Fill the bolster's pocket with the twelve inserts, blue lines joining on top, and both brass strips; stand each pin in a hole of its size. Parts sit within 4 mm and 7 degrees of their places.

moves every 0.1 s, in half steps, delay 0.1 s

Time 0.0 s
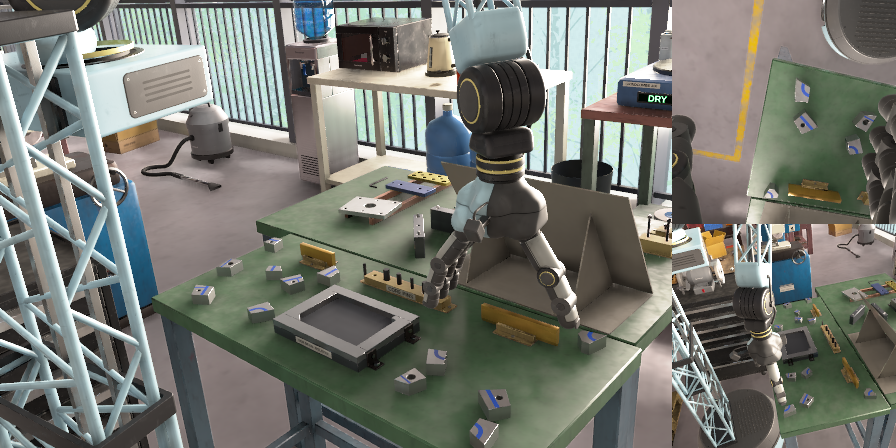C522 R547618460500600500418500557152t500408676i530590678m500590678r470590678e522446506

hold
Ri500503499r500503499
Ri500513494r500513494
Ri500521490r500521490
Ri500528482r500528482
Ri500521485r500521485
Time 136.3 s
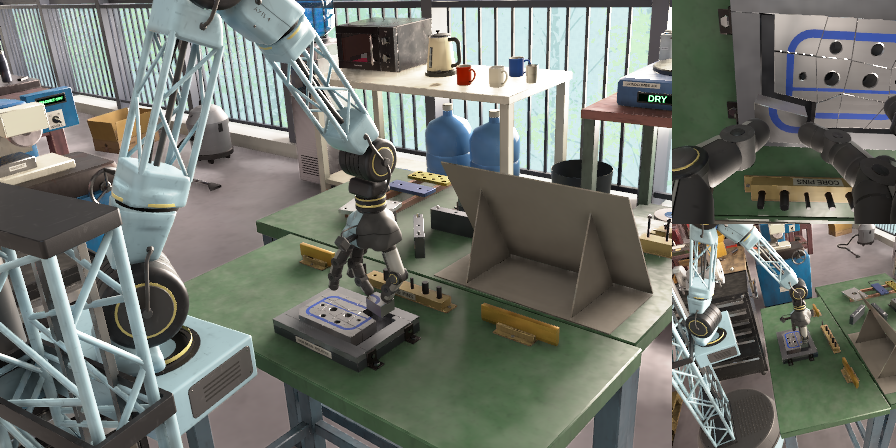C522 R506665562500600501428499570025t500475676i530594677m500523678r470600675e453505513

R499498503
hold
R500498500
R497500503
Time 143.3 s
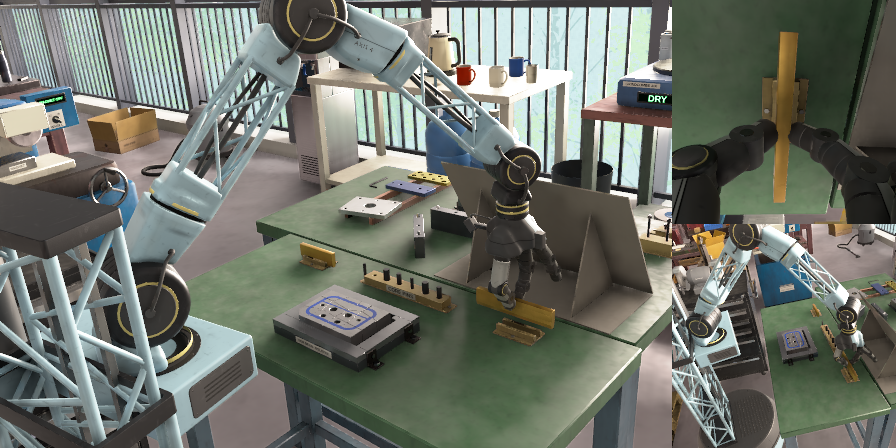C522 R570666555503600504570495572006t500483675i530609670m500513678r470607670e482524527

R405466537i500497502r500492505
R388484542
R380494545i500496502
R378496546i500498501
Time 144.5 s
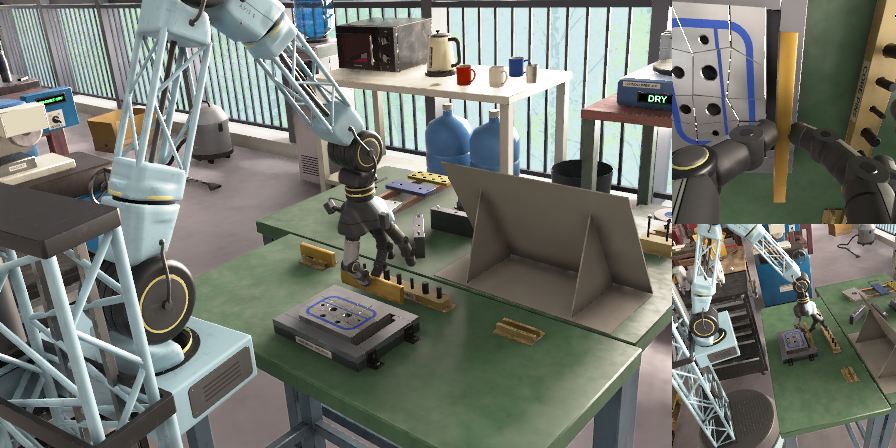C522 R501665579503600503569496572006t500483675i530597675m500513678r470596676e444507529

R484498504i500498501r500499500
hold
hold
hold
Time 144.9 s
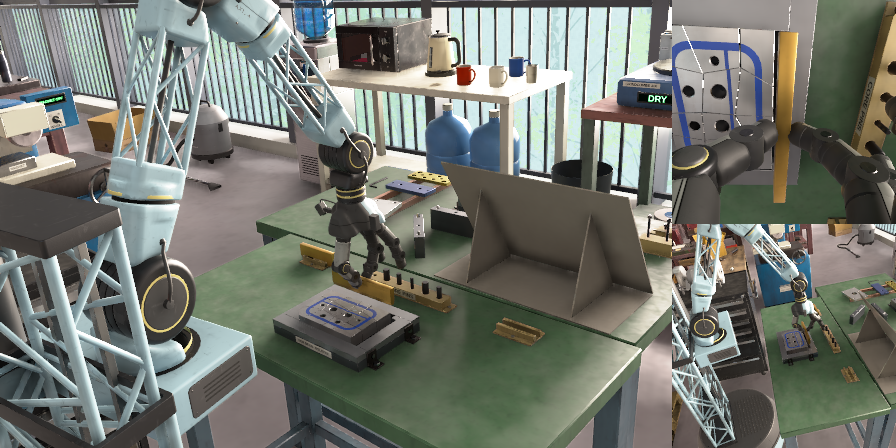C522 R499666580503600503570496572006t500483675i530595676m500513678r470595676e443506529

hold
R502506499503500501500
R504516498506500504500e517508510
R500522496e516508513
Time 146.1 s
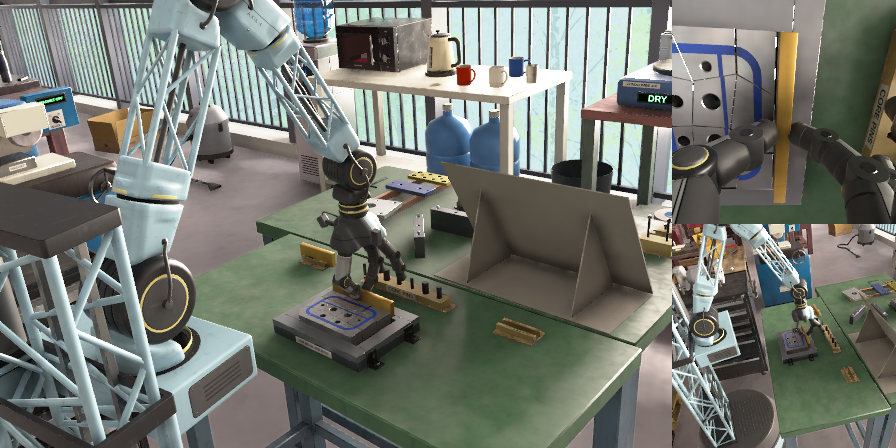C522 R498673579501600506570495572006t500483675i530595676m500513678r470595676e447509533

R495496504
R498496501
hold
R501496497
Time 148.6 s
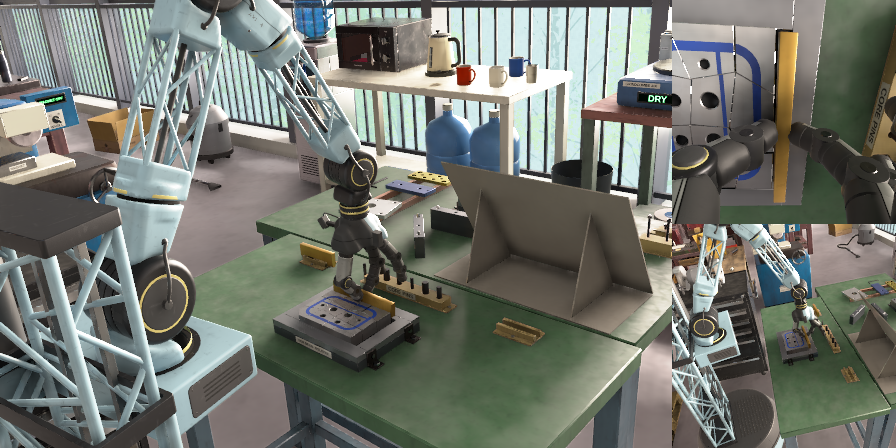C522 R499674579501600506570495572007t500483675i530595676m500513678r470595676e448509534

hold
Rt500499499m500501499
Rt500498500
Rt500495500i500502499m500505500r500502499
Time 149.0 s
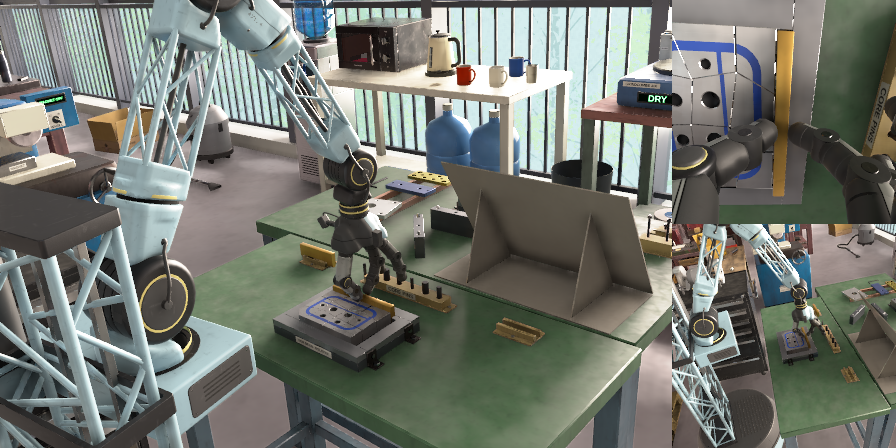C522 R499673579501600506570495572009t500482675i530595676m500514678r470595676e448509533

Rt500493500i500515492m500506500r500514492
Rt500495500i500517491r500520489
Rt500498500i500520488r500518490
Ri500516489m500502501r500513491
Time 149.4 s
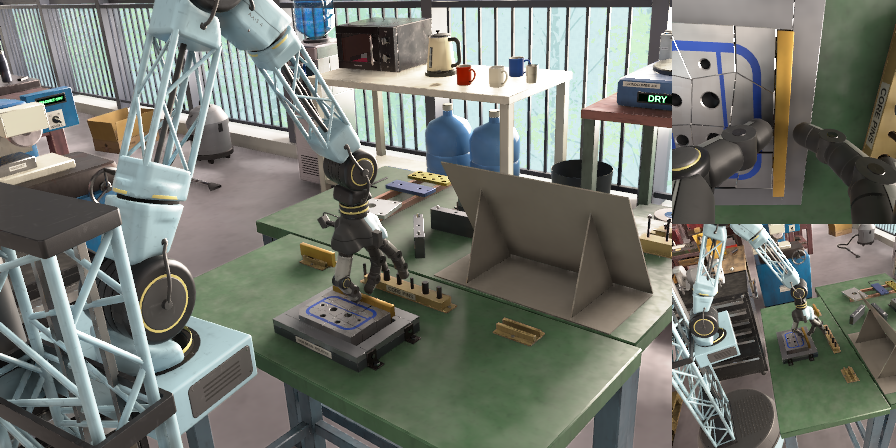C522 R499673579501600506570495572020t500476675i530608669m500519677r470609668e448509533

Ri500513490r500511491
R500494500i500508493r500509492
R498484501i500505496
R496472510t500498501m500503500
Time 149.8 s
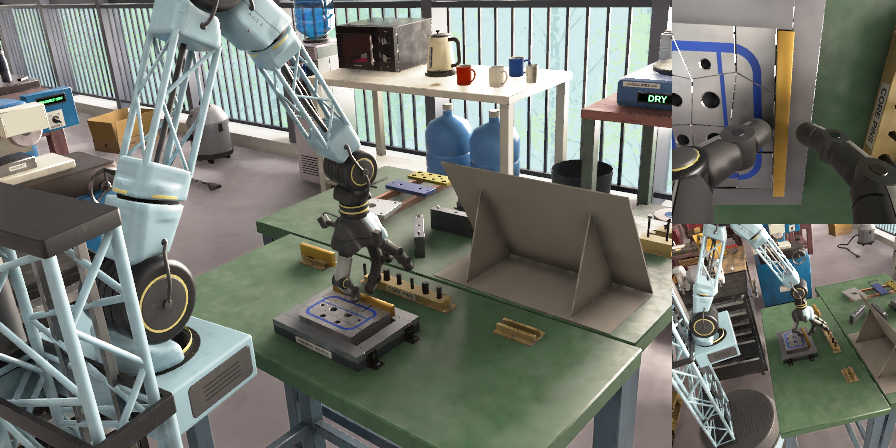C522 R499673579501600506570495572021t500476675i530622659m500521678r470621660e448509533

R492462527
R484464550r500501500
R474478574499500498500
R465492593t500499500
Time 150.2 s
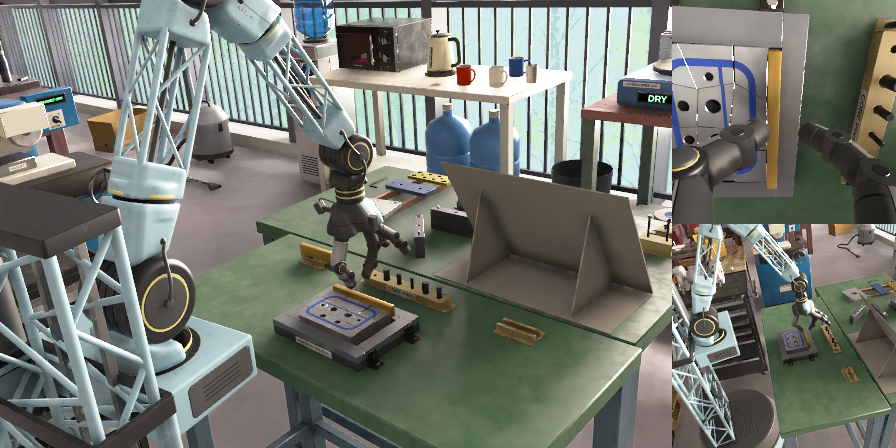C522 R496665587501600506570495572025t500475676i530625657m500524678r470625657e442507533

R460498608
R459500615
R458500617499498498500
R458500617
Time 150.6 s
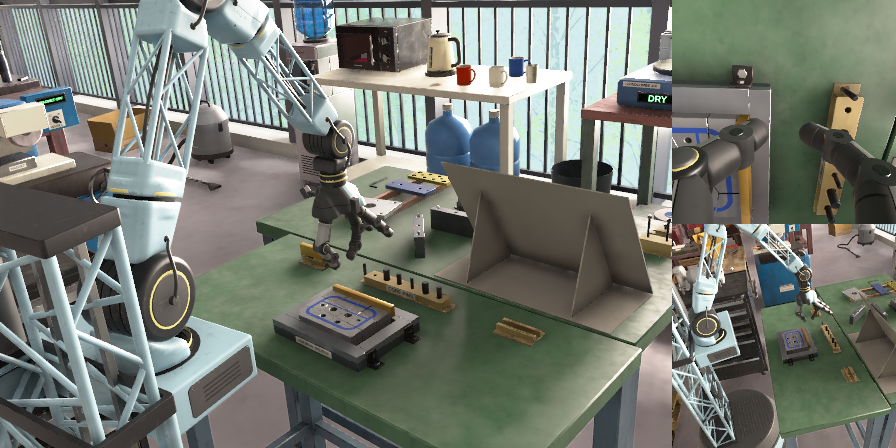C522 R487665610502600505570495572026t500474676i530625657m500524678r470624657e438512546

R457498615
R459502615502500499500
R458506613
R461510605501500497500
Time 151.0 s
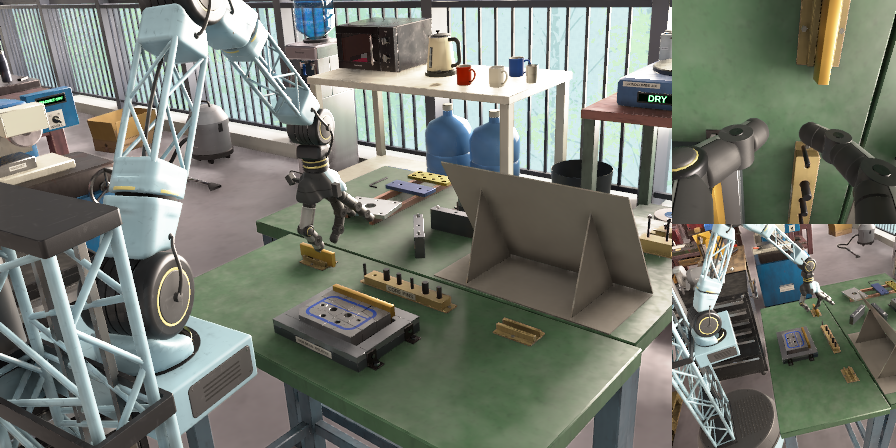C522 R477665636503600504569495572026t500474676i530625657m500524678r470624657e435519560

R467514587
R477512564
R486510540
R492504523
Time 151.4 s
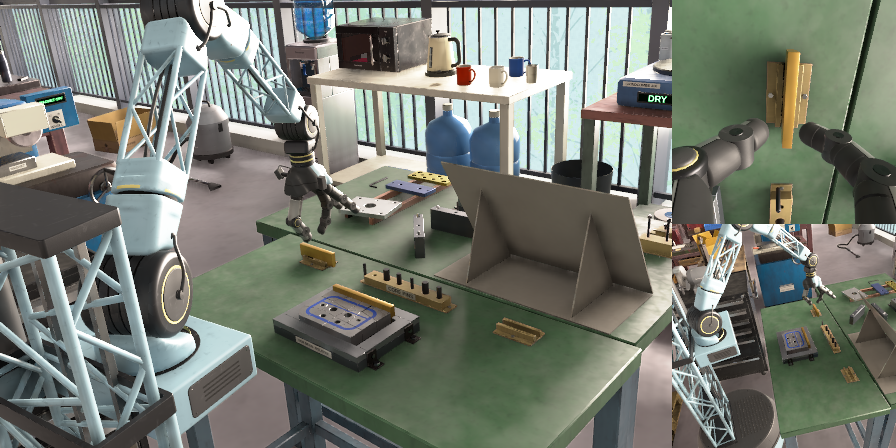C522 R470668653504600504569495572027t500474676i530625657m500524678r470624657e432525569

hold
hold
hold
hold
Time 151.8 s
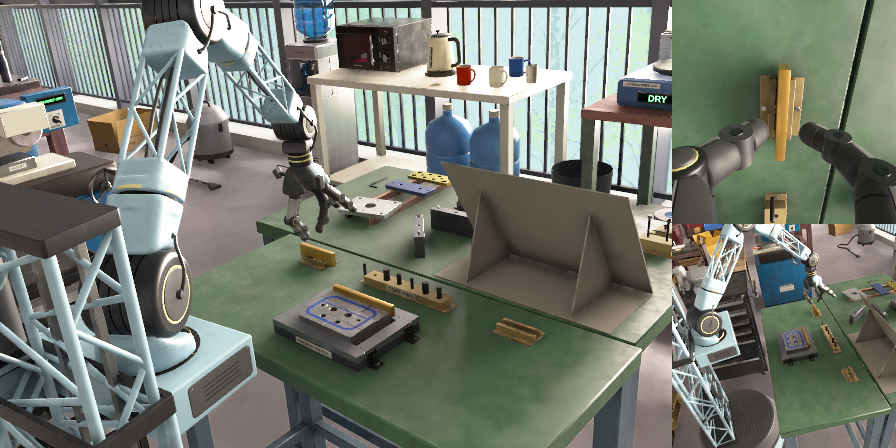C522 R469668655504600504569494572027t500474676i530625657m500524678r470624657e432526570

R505508496
R510518492499498503500
R508530492
R505540496
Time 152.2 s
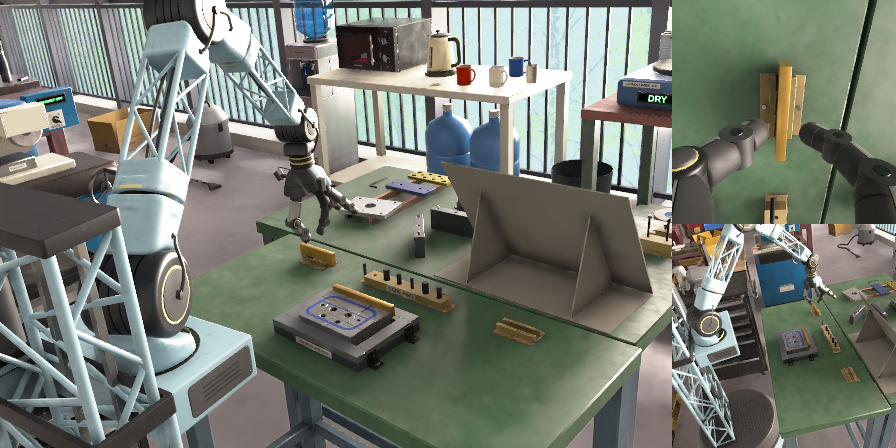C522 R471671654503600504568495573027t500474676i530625657m500524678r470624657e434527571

R501540497
R502534499t500502500m500497500
R502520499t500506500m500494500
R499510498
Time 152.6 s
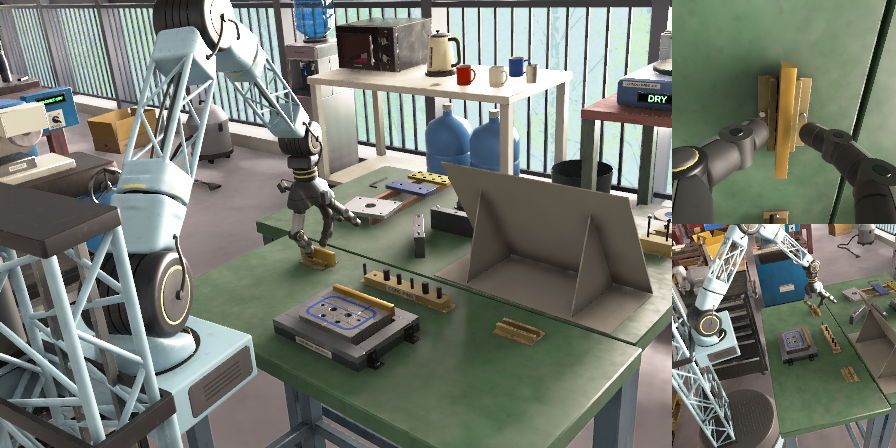C522 R471679653502600504568496573025t500475676i530625657m500523678r470624657e435531574

R500504500t500506500m500494500
R500502500t500506500m500494500
Rt500506500m500494500
Rt500506500m500494500
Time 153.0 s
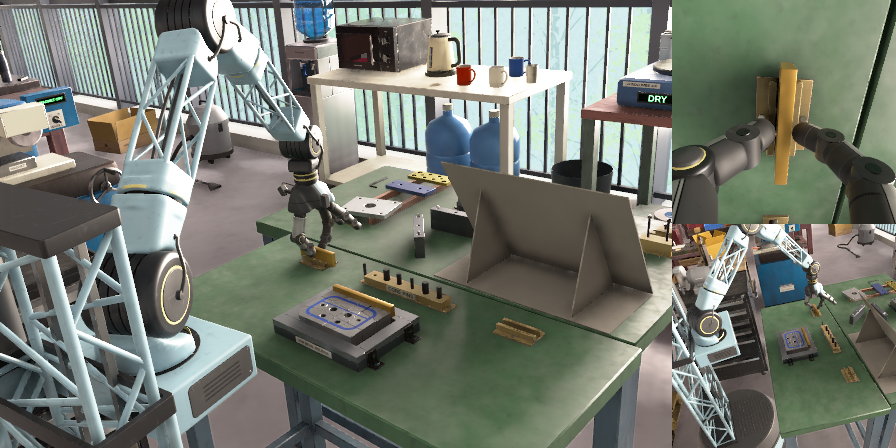C522 R471680653503600504568495573011t500481676i530625657m500516679r470624657e435531574

Rt500501500m500497499
Rt500509496i500497502m500484493r500498502
Rt500517491i500494505m500472485r500494505
Rt500524488i500493506m500464480r500492506
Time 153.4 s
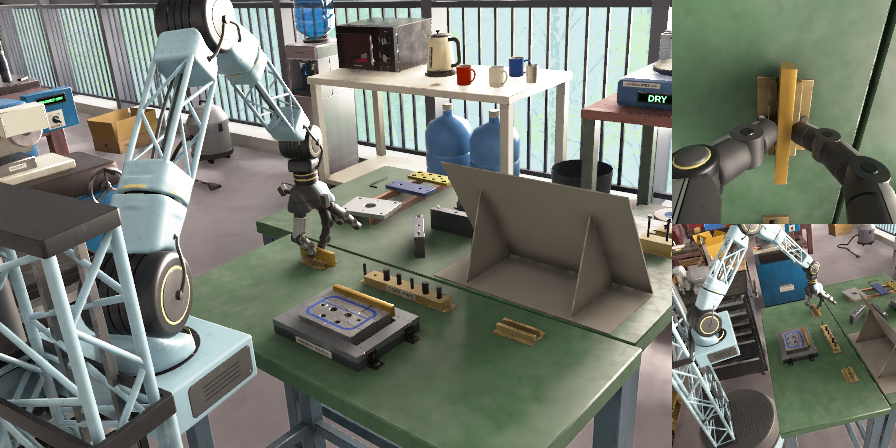C522 R471680653503600504568495573008t500483676i530623658m500514679r470624658e435531574

R500496500i500492506m500465480r500492506
R500486500i500492506r500492506
R500472500i500492506m500465480r500492505
R502448499i500492505r500492505
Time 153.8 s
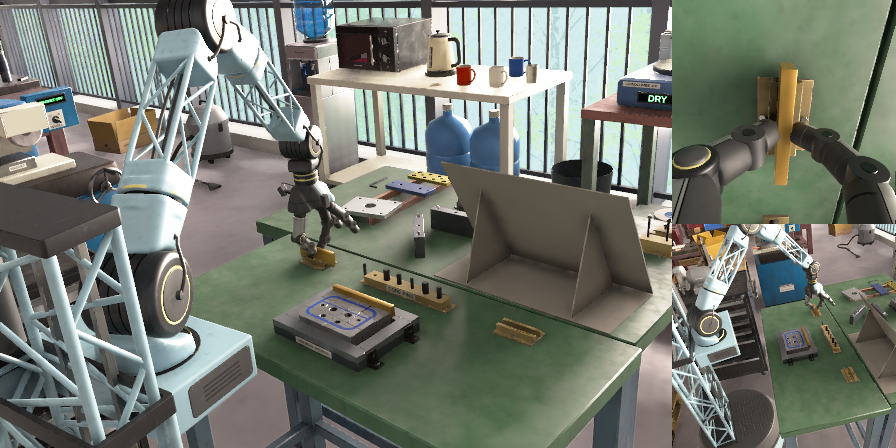C522 R471678653503600504568496573006t500485675i530614665m500514678r470614665e435530573

R502426499i500492505r500492505
R500416500i500492505r500492505
R500420500i500492505r500492505
R500434500i500492505r500492504
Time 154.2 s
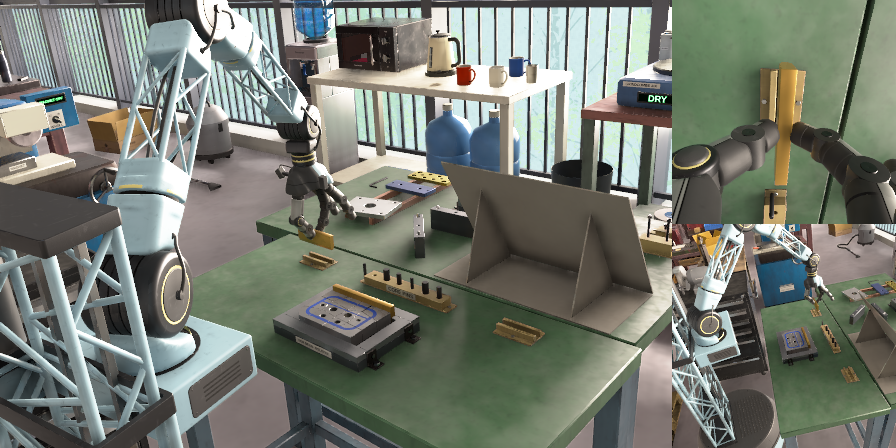C522 R471663653503600504568495573006t500485675i530605671m500514678r470604672e433523566

R501450497i500494503r500493503
R502472490498496501500
R506490478498490501500r500496502
R514498455500480500500i500498501
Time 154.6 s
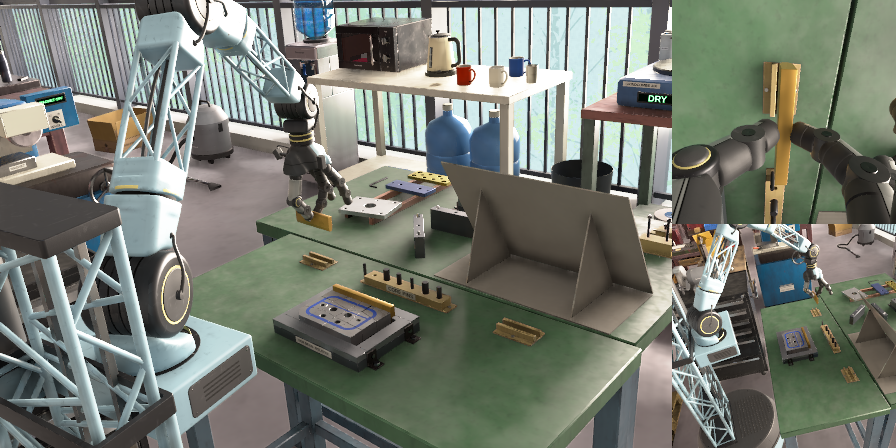C522 R471655652502600504567496574006t500485675i530598675m500514678r470596675e432520562

R522496428500470500500
R529494403500460500500
R533498387500452500500
R535498377500448500500
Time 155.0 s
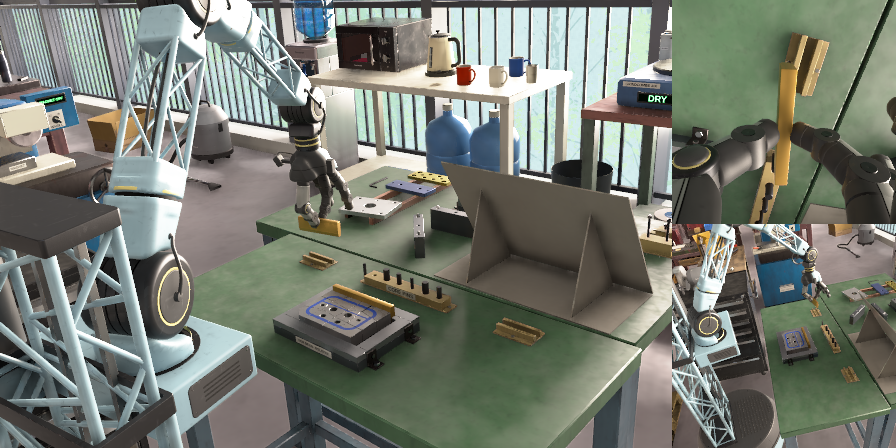C522 R476655638502600504550495587006t500485675i530596676m500514678r470595676e436515553

R537496374498448501500
R535496377498448501500
R536498379498448501500
R537498376498448501500
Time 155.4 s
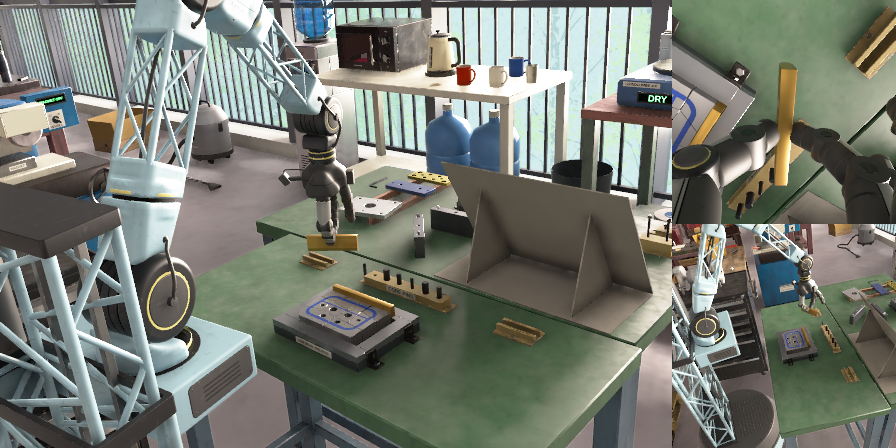C522 R485655608500600505507495600006t500485675i530596676m500514678r470594676e441506531

R535498377498448501500
R534498380498448501500
R535498381498448501500
R535506381498450501500
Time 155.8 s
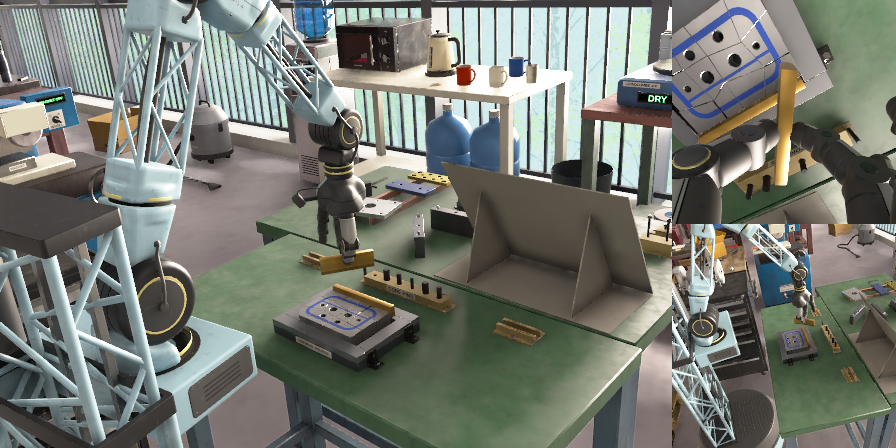C522 R493655585498600505473495596006t500485675i530596676m500514678r470594676e442503520

R534516384499452498500
R531530396499456498500
R526542411497462499500
R520540438498472501500
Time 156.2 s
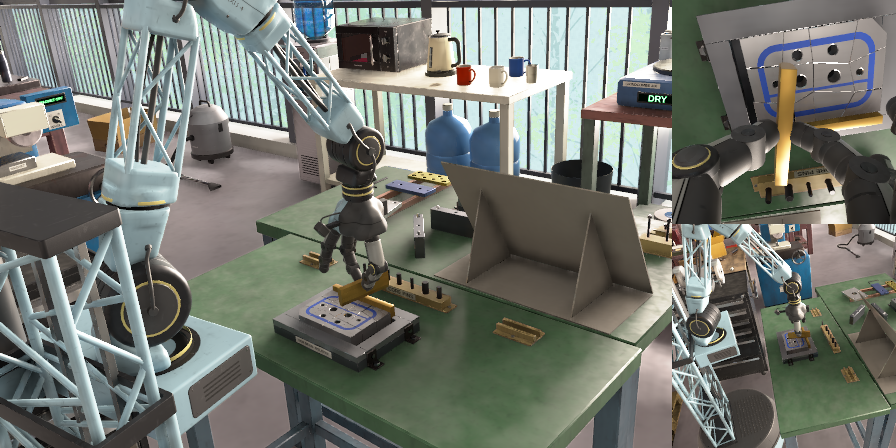C522 R501661558497600505437495578006t500485675i530596676m500514678r470594676e446502511

R512528460498482501500
R505512481
R502502495499498498500
hold
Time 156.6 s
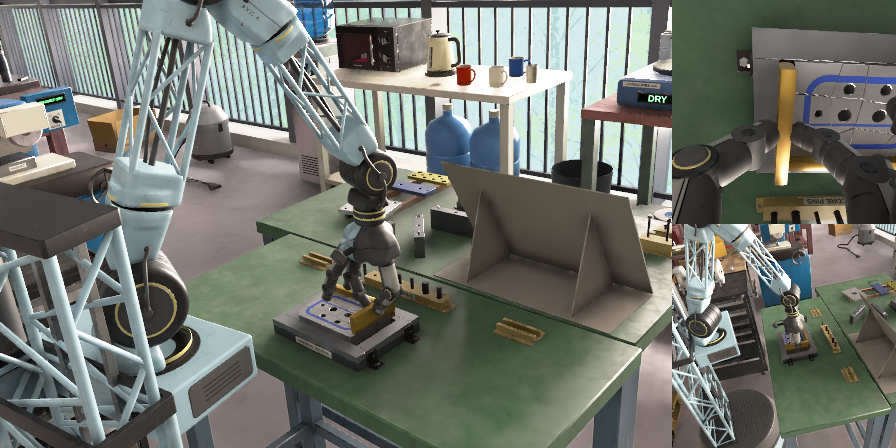C522 R503666550496600504429495570006t500485675i530596676m500514678r470594676e450504510

hold
R502506504498498501500
R502518506
R500520506
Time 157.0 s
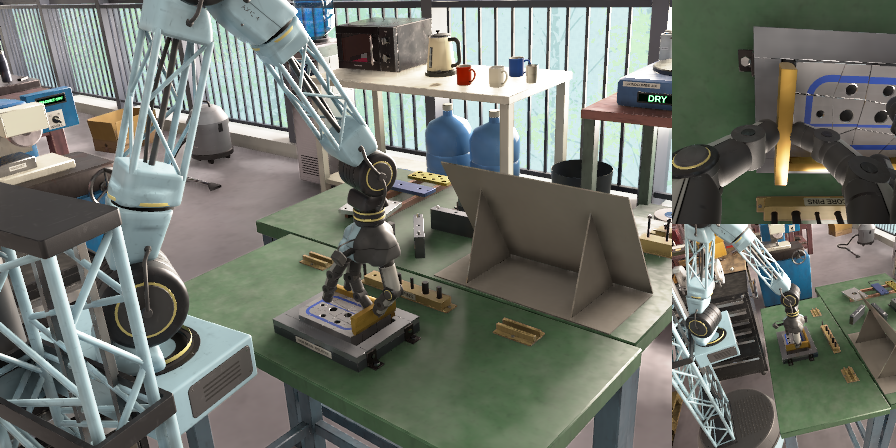C522 R504668550496600503428495569006t500485675i530596676m500514678r470594676e452505512

R495514504
R494508502
R498508501
R500506500
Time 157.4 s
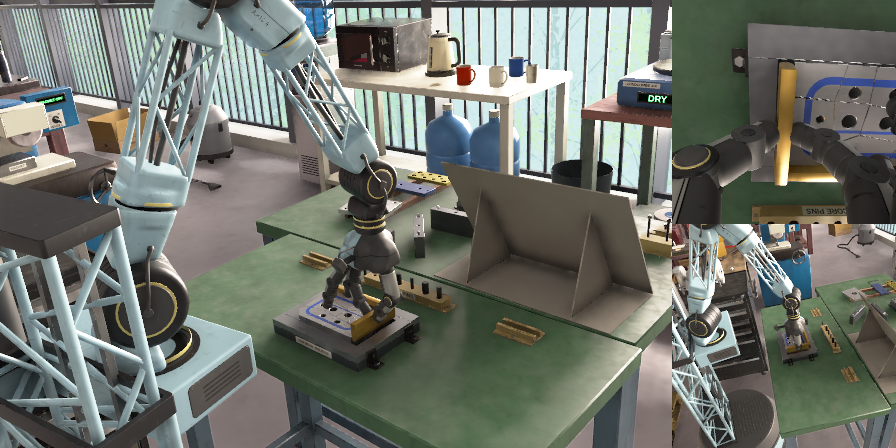C522 R503671551496600503428495569006t500485675i530596676m500514678r470594676e454506514

R497504499
R496502495
R495500493
R496498495
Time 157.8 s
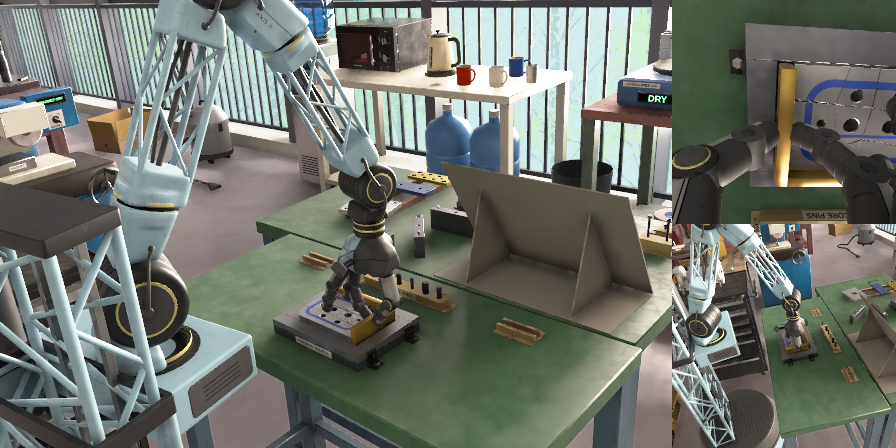C522 R503673551496600503428495569006t500485675i530596676m500514678r470594676e455506514

R497496497
R499498498
R500500500
R501502502
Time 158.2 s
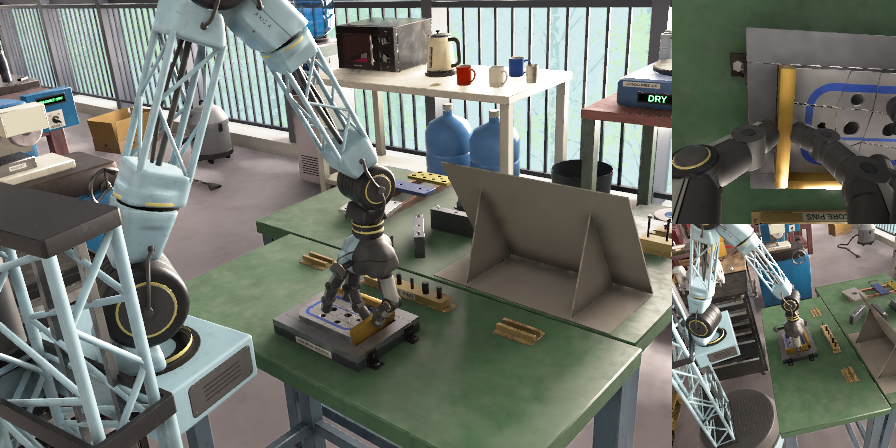C522 R503673551497600503428495569006t500485675i530596676m500514678r470594676e455506514

R503502503
hold
hold
hold
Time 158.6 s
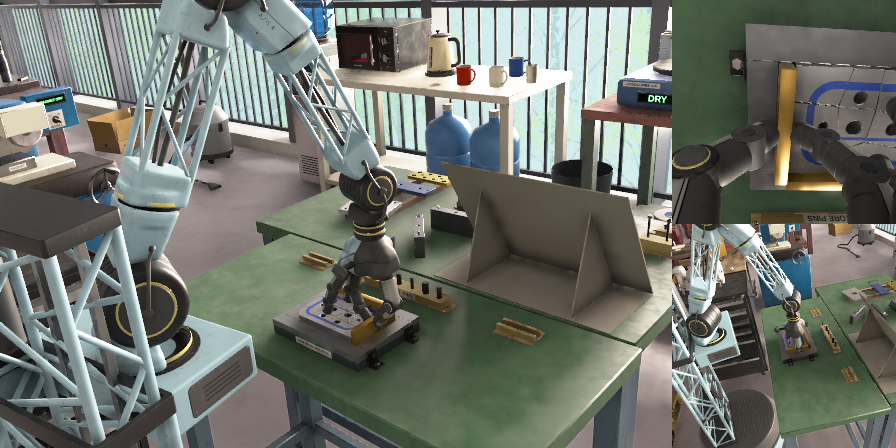C522 R503674551496600503428495569006t500485675i530596676m500514678r470594676e456506514

R500500500t500517492m500472486
Rt500506498m500490497
Rt500499500m500500501
Rm500501500
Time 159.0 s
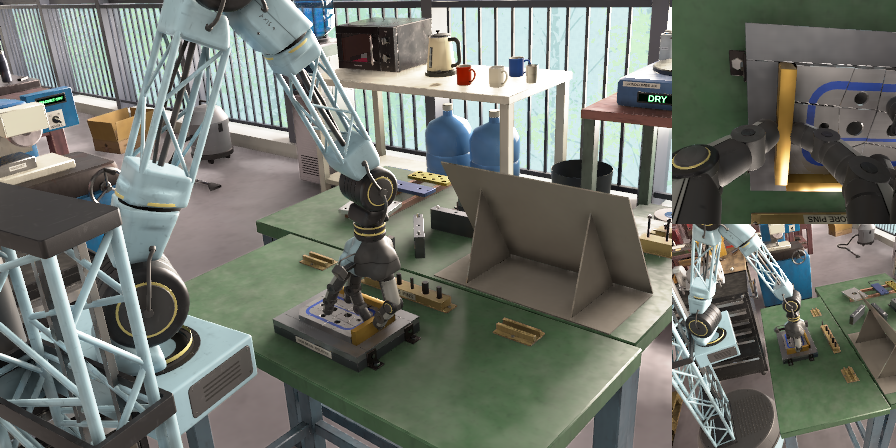C522 R503674551496600503428495569007t500484676i530596676m500514679r470594676e456507515

Rt500499499
Rm500501499
Rt500498499m500503499
Rt500494500i500510495m500506499r500510495
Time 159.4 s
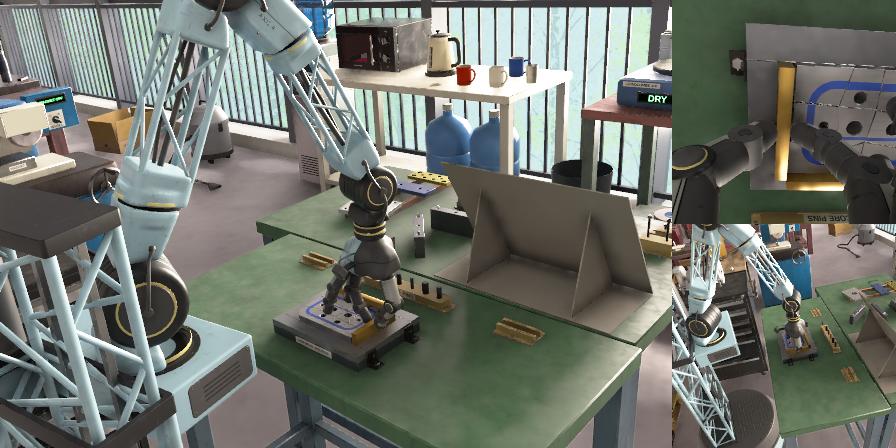C522 R503674551496600503428495569011t500482675i530596676m500516678r470594676e456507514

Rt500493500i500517490m500505500r500519490
Rt500496500i500517490r500523486
Rt500499500i500515490
Ri500513490r500511491
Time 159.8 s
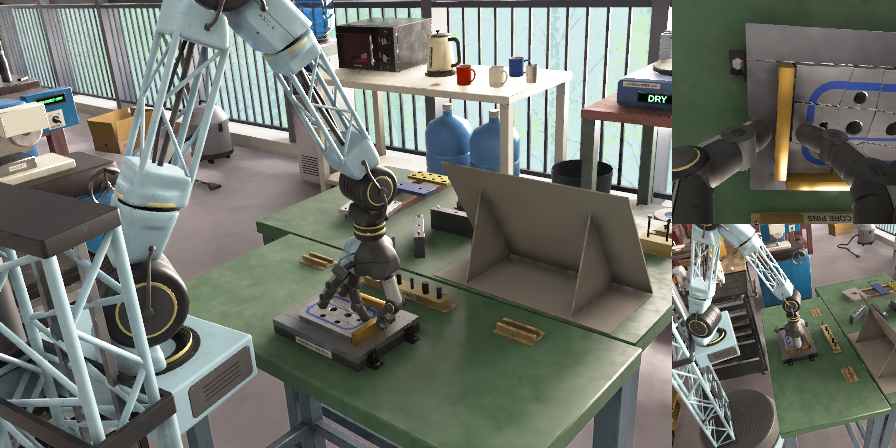C522 R503674551496600503428495569021t500476675i530614666m500521678r470616665e456507514

R500498500i500510492r500508493
R499486503i500507494r500506495
R499474507500502500500t500499501m500501500r500504497
R499462524500514500500r500502498
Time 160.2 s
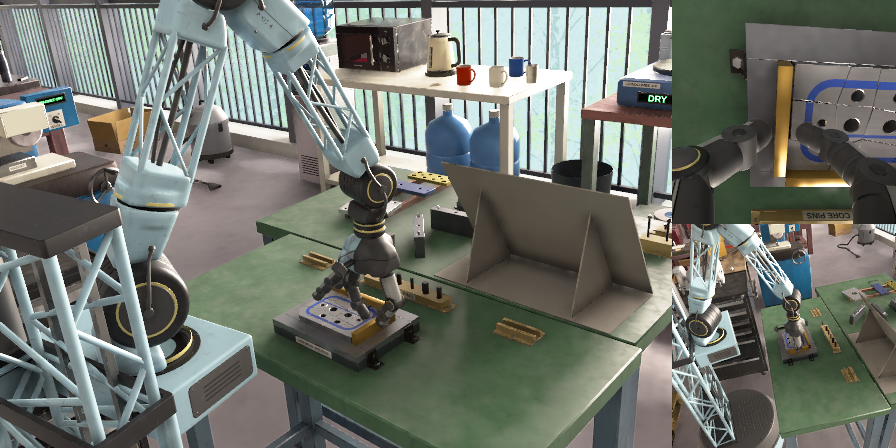C522 R503672551496600503428495569021t500477675i530624658m500521678r470623658e455506514

R499458546500526500500t500499500i500501499
R500470574500542500500m500501500
R499486596500554500500e491508551
R500498608500560500500e496516564
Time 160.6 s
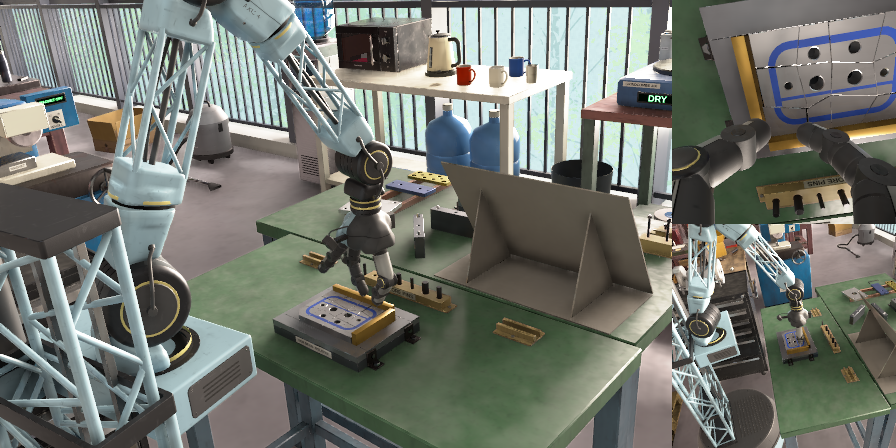C522 R503665566497600504452495587023t500476676i530624658m500522678r470624657e449505519

R498500616500564500500
R497500614500564500500
R497500614501564497500
R498502616501566497500
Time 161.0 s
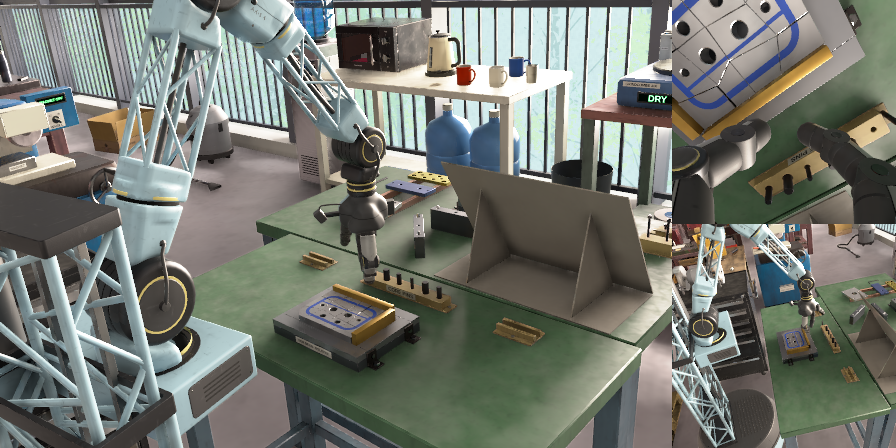C522 R502665591500600504499496600023t500476676i530623658m500522678r470624657e448510534

R497508618502566499500
R499514611502562499500
R499520598502556499500
R499520576502544499500
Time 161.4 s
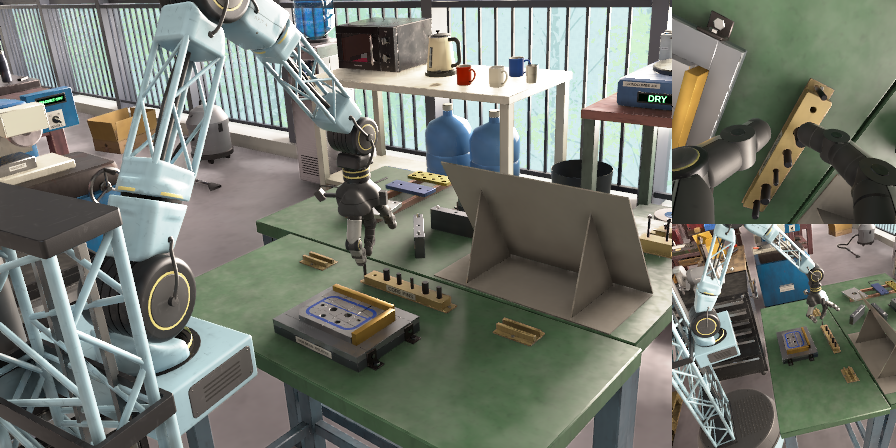C522 R501667615501600503545496589023t500476676i530623658m500522678r470624657e446517552

R499516550502528499500
R500510526501514497500
hold
R501500502502500499500
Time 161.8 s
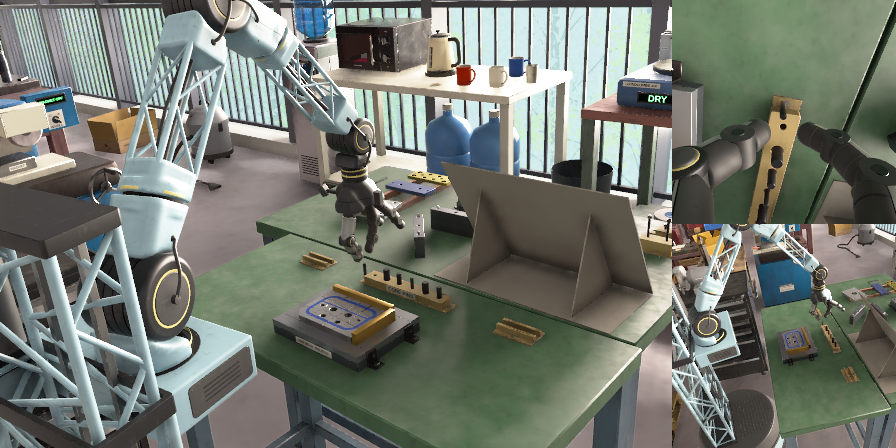C522 R501670623503600503557496582023t500476676i530623658m500522678r470624657e444521558

hold
hold
R497510499m500499500
R499520498501502502500
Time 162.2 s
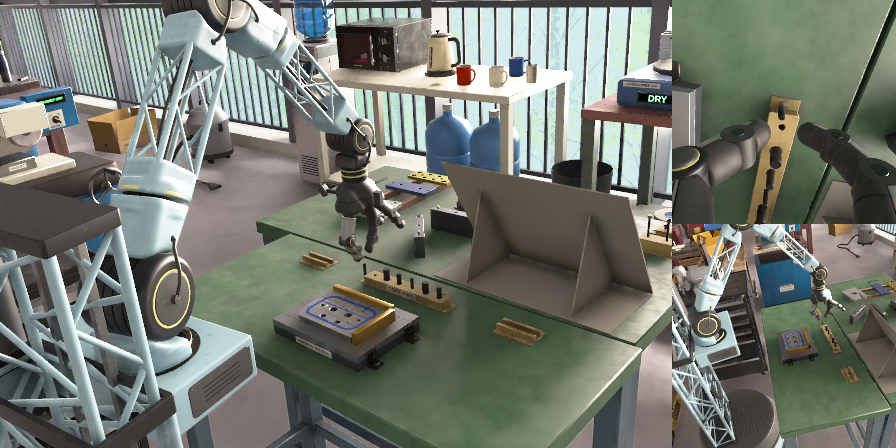C522 R501670623503600504557495582023t500476676i530623658m500522678r470624657e445521558

R499532498
R499538498t500501500m500498500
R498530501t500504500m500495500
R500516500m500495500
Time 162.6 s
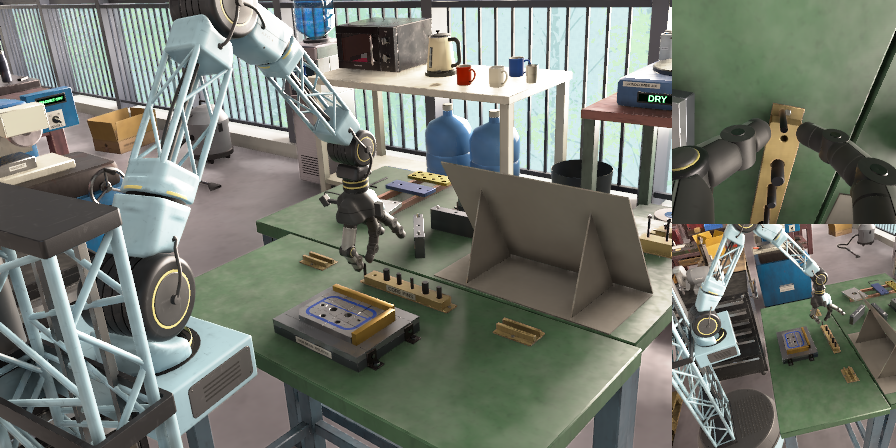C522 R500678623502600504558496582020t500477676i530623658m500520678r470624657e447524561

Rt500504500m500495500
Rt500504500m500495500
R500500500t500504500m500495500
Rt500504501m500495500
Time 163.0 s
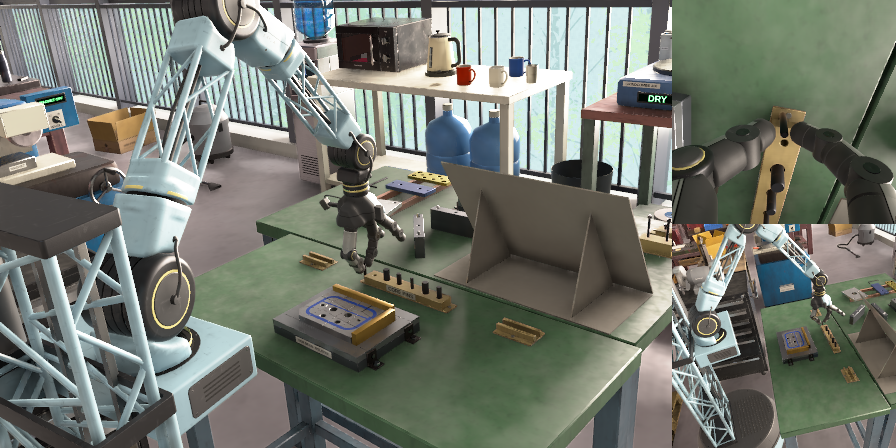C522 R500678623502600504557496582010t500481676i530623658m500514678r470624657e448524561

Rt500504501m500494500
Rt500504500m500494500
Rt500502499i500501499m500496498
Rt500507496i500498501m500488494r500497503
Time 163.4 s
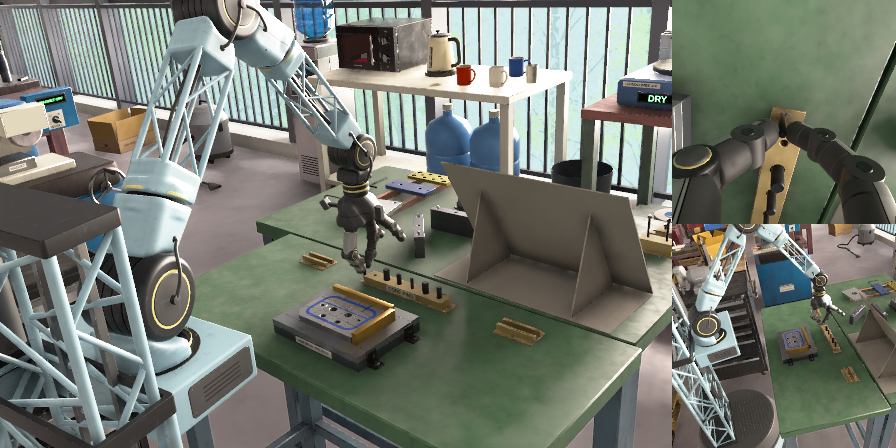C522 R501678623502600504557496582004t500484676i530623658m500511679r470624657e448524561

Rt500512494i500495504m500481490r500495505
R500490500t500514493i500492507m500479489r500492506
R500474500t500514494i500493505r500492506
R499454498i500494504r500492506
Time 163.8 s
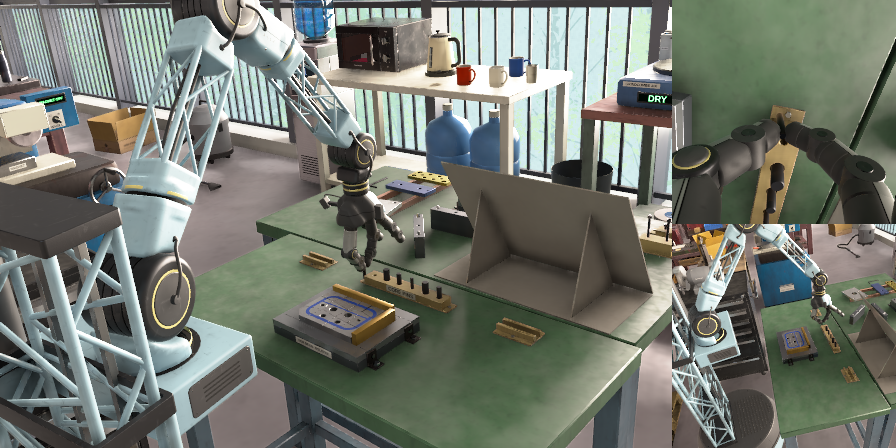C522 R501677623502600504557496582001t500485675i530615665m500510678r470618662e447524561

R499438498i500495503r500492505
R500432500i500493505r500492505
R498438496i500492505r500492505
R494458485r500492505
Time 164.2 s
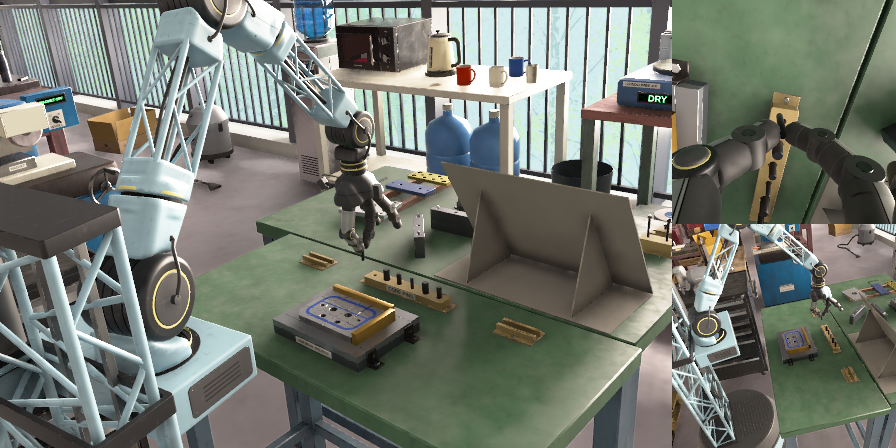C522 R500662622502600504557495582001t500485675i530607671m500510678r470608669e443517553

R487478469i500499500r500492504
R475492445i500499500m500479490r500492504
R463496427i500498501r500493504
R455498406i500495502
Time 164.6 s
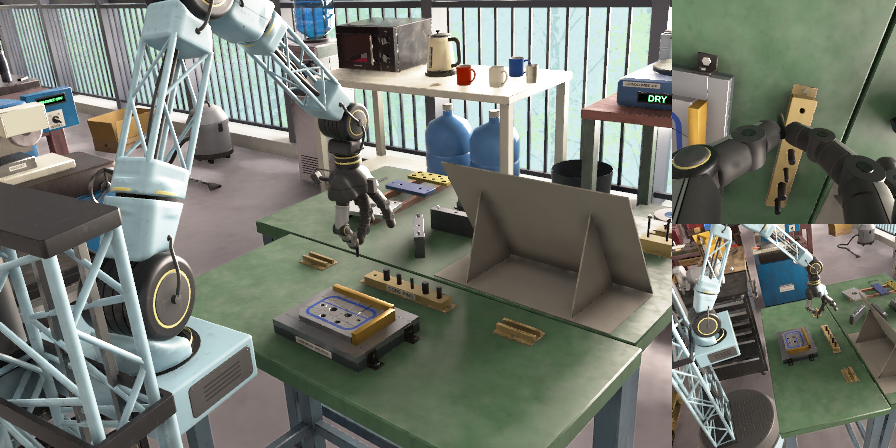C522 R496659613502600504557495582001t500485675i530603672m500510678r470600673e440513547

R449500393i500495502r500496503
R448504390
R447506394i500496502r500498501
R455510408
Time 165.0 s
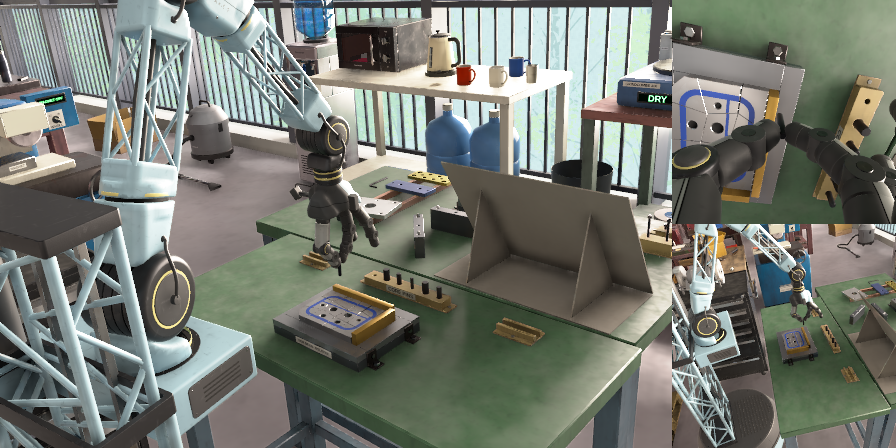C522 R484660587502600505557495582001t500485675i530598675m500510678r470595676e432504528

R465512426
R477510449
R485506469
R493504488
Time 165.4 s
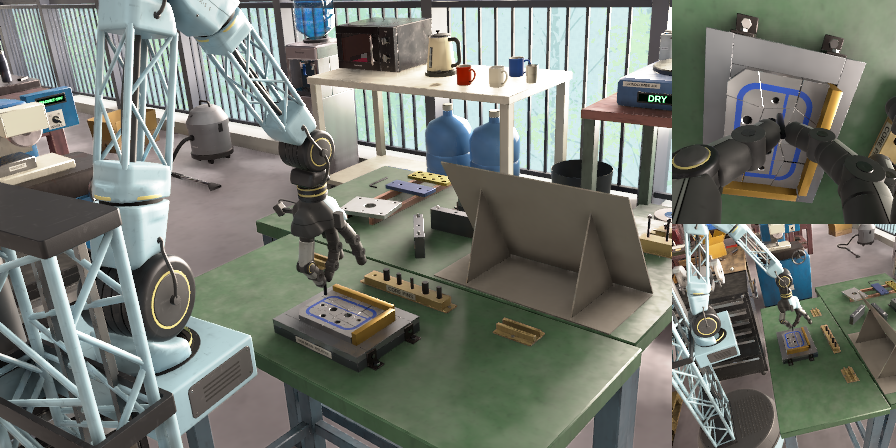C522 R479662575502600505557495582001t500485675i530595676m500510678r470595677e430501521

R498502496
hold
hold
R496504506502500499500
R489510511503498497500
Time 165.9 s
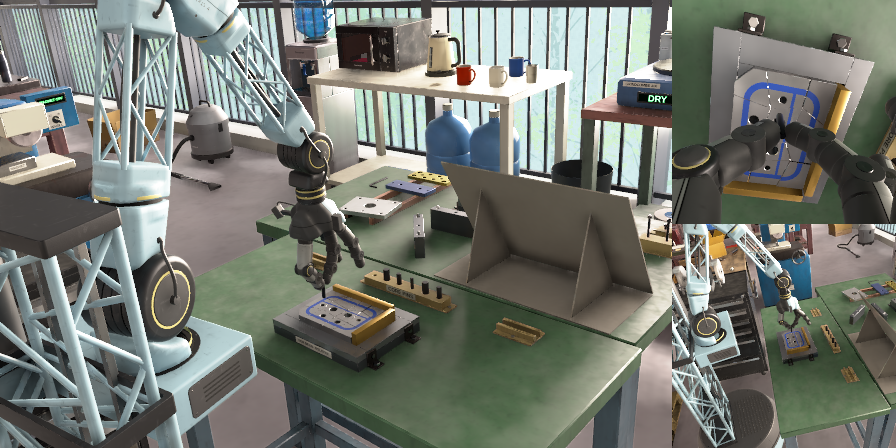C522 R479662575502600504557496582001t500485675i530595676m500510678r470595677e430501521

R491520510
R494528507
R499526503
R500514500
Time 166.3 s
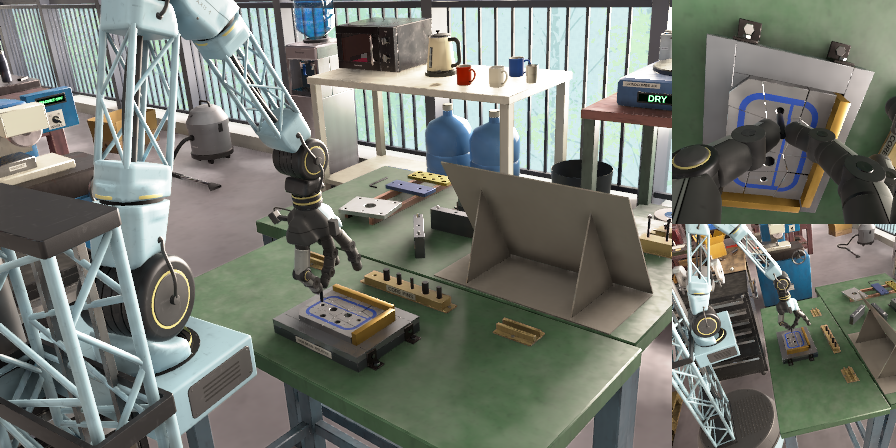C522 R477667577503600505557494582001t500485675i530595676m500510678r470595677e431503526

R499506498
hold
hold
hold
